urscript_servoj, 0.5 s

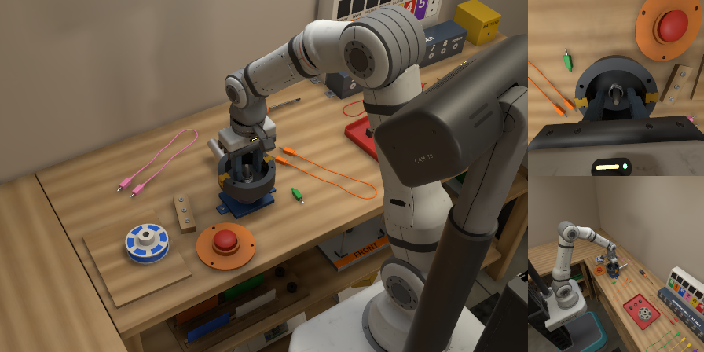R joints -10 19 116 0 44 10, 508 75 946, 0 0 -100, 1 100 0, 38. Torso joints 469. Base. Camera -334 593 1920, 59 -39 -71, -53 -84 2
servoj([-0.1659, 0.3317, 2.0300, -0.0023, 0.7760, 0.1729])
rq_move(167)
set_torso([0.469])
set_base([0.000, 0.000, 0.0000])

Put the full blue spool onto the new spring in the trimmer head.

servoj([-0.3202, 0.2967, 1.9447, -0.0031, 0.8971, 0.3274])
rq_move(149)
set_base([0.000, 0.000, 0.0003])
